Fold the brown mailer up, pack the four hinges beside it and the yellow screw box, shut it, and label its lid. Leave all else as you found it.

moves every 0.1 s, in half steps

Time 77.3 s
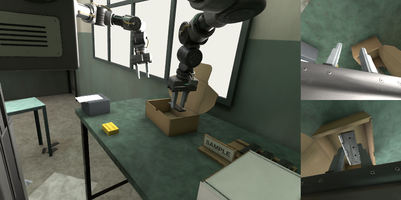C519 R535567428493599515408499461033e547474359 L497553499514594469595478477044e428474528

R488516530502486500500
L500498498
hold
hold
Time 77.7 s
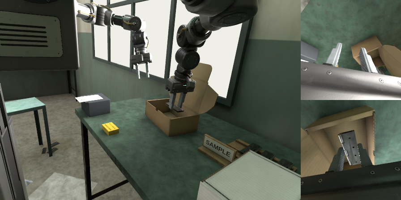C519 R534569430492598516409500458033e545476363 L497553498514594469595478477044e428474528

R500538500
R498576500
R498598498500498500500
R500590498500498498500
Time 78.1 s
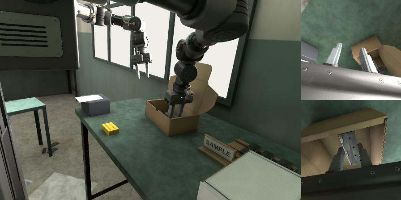C519 R534583430492598516410499457033e544484364 L497553499514594469595478477044e428474528

R498568498
R498540498
R500518500
hold
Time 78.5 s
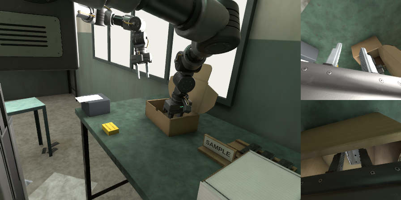C519 R534591430493599516410500457033e541492365 L497553498514594469595478477044e428474528

hold
hold
R498498498500500500510
R498498500500500500508
hold
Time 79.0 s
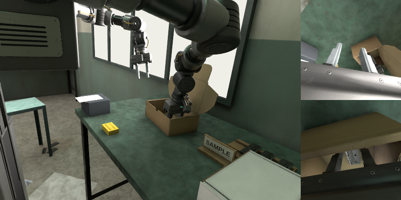C519 R534591429493599516410500457041e541492366 L497553498514594469595478477044e428474528

R500500500
R500474498e506476500
R500426498e516442494
R502388498
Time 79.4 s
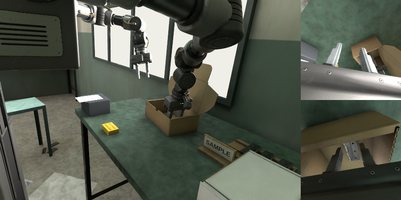C519 R534585430493599516410500457041e543486365 L497553499514594469595478477044e428474528

R502380492
R512404468500512502500
R525440434500530502500
R537476404500546500500e539484402
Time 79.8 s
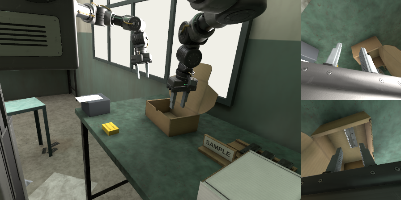C519 R536565423494598517406500466041e549474356 L497553499514594469595478477044e428474528

R543494388500552500500e535494392 Le500498500
R547500378498554502500e531498382 Le500500500
R545500378498554502500e523502384
R549502386500554500500e515502388
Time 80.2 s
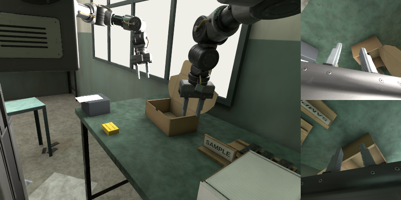C519 R545565400500599517400500503041e555474332 L497553498514594469595479477044e428474528

R557500401500554500500
R569508419500554500500
R585512445500552500500
R602518471498552500500
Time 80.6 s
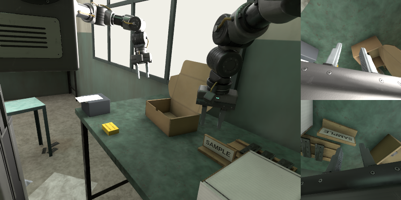C519 R559566383507598516408500540041e556475315 L497553498514594469595478477044e428474528

R616520495498552500500
R624522509500552500500
R626522513500550500500e499516558
R612532511500544498500e497522568
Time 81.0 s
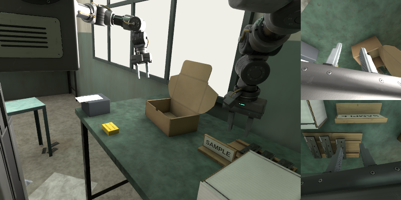C519 R583570383511599512428499570041e556478322 L497553498514594469595478477044e428474528

R590548509500536498500
R554548505500522498500
R524528504
R506506504500502498500
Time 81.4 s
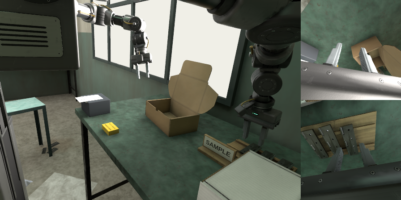C519 R596578384514599510442500581041e554484332 L497553499514594469595478477044e428473528

hold
hold
hold
hold
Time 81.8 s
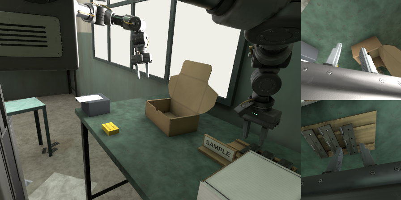C519 R596578384514599510442500582041e554484332 L497553498514594469595478477044e428473528

hold
R500500502
hold
hold
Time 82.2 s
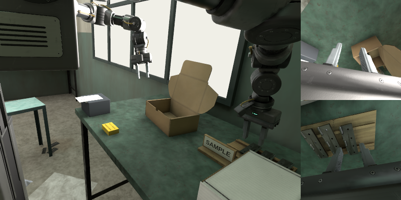C519 R596578385514599510442500582041e554485333 L497553498514594469595478477044e428473528

hold
R504524500
R506544500
R504548500
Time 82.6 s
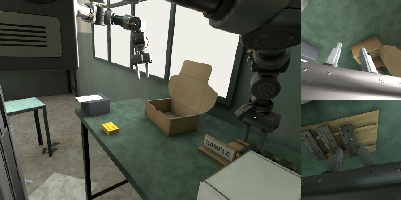C519 R597583385514599510442500582041e553488334 L497553498514594469595478477044e428473528

R502534500
R500520500
hold
hold
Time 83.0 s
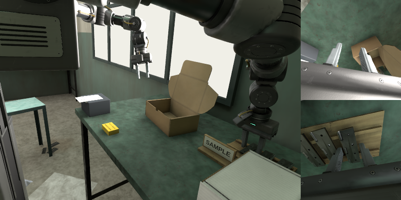C519 R597587385514599510442500582041e552491336 L497553498514594469595478477044e428473528

hold
hold
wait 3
R498498498
hold
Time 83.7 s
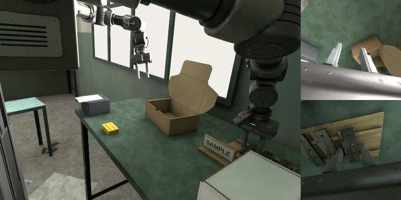C519 R597587385514599510442500582041e553491336 L497553498514594469595478477044e428473528

hold
hold
R500500500500500500460
hold
hold
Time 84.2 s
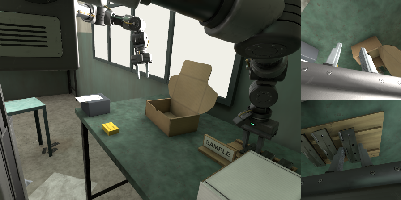C519 R597587385514599510442500582033e553491335 L497553498514594469595478477044e428473528

hold
R500482500
R500452500
R486426498500492500500
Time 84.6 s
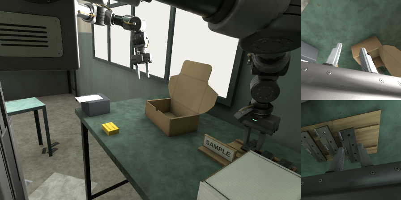C519 R597581385514598510442500581033e553488334 L497553498514594469595478477044e428473528

R456420494500482500500e513438444
R420432493500468500500e511442432
R388452489500454500500e507458428
R372470487500446502500e503476438
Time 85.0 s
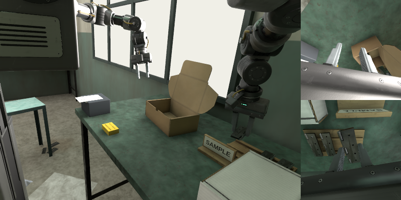C519 R580569383512598513423501564033e556478322 L497553498514594469595478477044e428473528

R366476487500444502500e502480452
R372480501500444502500e500482474
R384484523500444502500e500488508
R403488555500444502500e500494550
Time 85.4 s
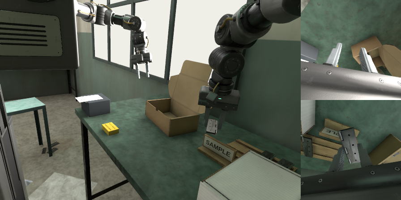C519 R555565385506598517405500530032e556474316 L497553498514594469595478477044e428473528

R417494585500444502500e501496584 Le500506500
R435496607500446500500e493498604
R445498621500446500500e485500618
R449498627500446500500e475498626
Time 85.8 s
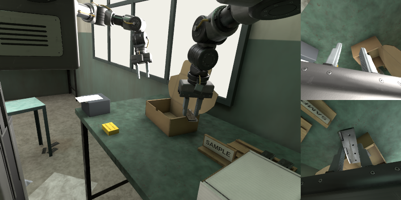C519 R542565407498599517400500492032e554474336 L497553499514594469595478477044e428473528

R449500627500448500500e465494630
R455506616500452500500
R461522600500458500500
R475526570502470500500
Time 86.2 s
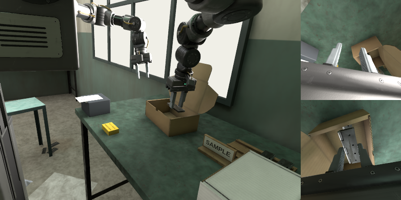C519 R534567427493599515407499463032e546474361 L497553499514594469595478477044e428474528

R488516532
hold
hold
hold
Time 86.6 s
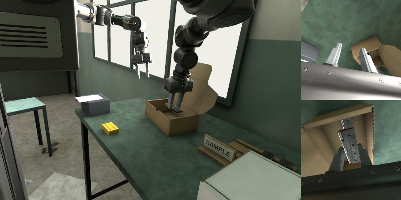C519 R533569431492598516410500457032e544476364 L497553498514594469595478477044e428474528

R500532500
R500568502
R500588500
R502580500
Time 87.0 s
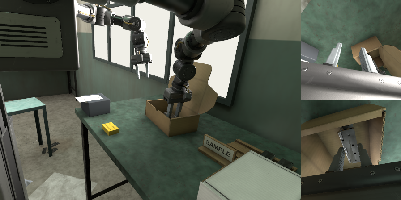C519 R533582431492598515409499458032e543484366 L497553499514594469595478477044e428474528

R500560498
R498540498
R500518500
hold
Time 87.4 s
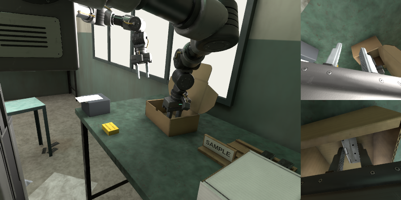C519 R533589431492598516409500458032e541491367 L497553498514594469595478477044e428474528

hold
hold
R500500500500500500510
R500502500500500500508
hold
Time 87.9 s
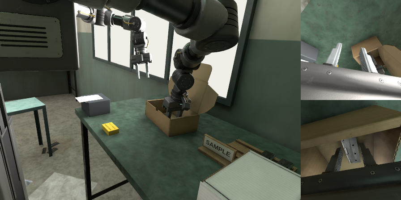C519 R533589431492598516409500457042e541491367 L497553498514594469595478477044e428474528

R500500498
R500472498e506474498
R500422500e516442490
R502388496e522422482
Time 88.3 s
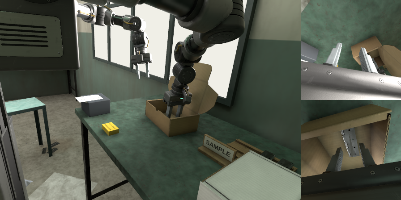C519 R533580431493598516409500458040e542485366 L497553498514594469595478477044e428474528

R504386486500502500500e522418472
R514412460500514500500
R529450424500532500500
R541484394500544500500
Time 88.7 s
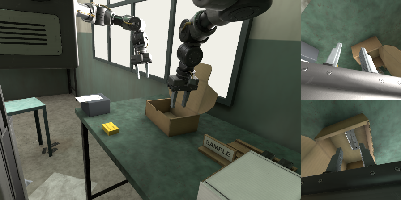C519 R537565421496598517404501471040e548473356 L497553499514594469595478477044e428473528

R547498384500548502500
R547500380500550502500e531500384
R545500378500550500500
R547500386498550500500
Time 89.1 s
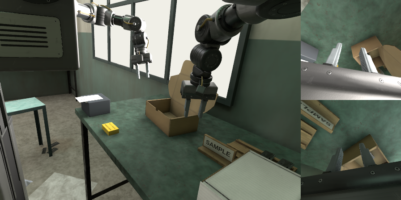C519 R546565396502598518400501506040e555474332 L497553498514594469595478477044e428474528

R557500393498550500500
R573500411500548502500
R591500429500548500500e499496436
R606500451500548500500e498492464
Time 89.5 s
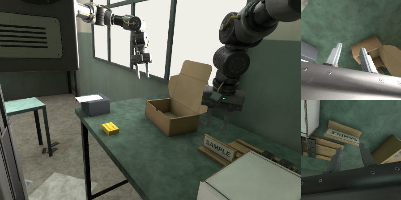C519 R562565380507598516408500540040e556474313 L497553498514594469595478477044e428474528

R618500469500548500500
R626500479500548500500
R628502479498548500500
R622506481500544498500
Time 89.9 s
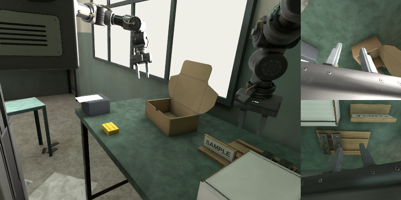C519 R585565375511599513424500565040e556474313 L497553498514594469595478477044e428474528

R608518483500540498500
R580544487500530498500
R540574496
R512576502500504498500
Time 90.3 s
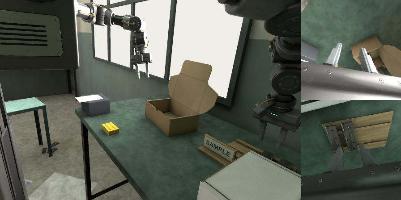C519 R601575372513599511439500580040e556481322 L497553498514594469595478477044e428474528

R502544502
hold
hold
R498500502
